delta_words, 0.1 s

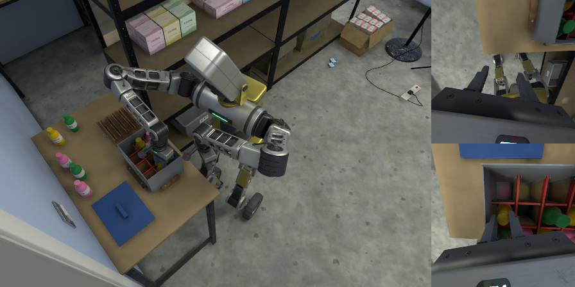R -261 1169 618, -12 98 -17, -83 0 56, 25. L -59 1105 598, 0 100 0, -44 0 90, 60. Base. Camera 1295, -1 85 53, 100 2 0

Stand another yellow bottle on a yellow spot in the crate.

R open 10 L right 0 B500500500
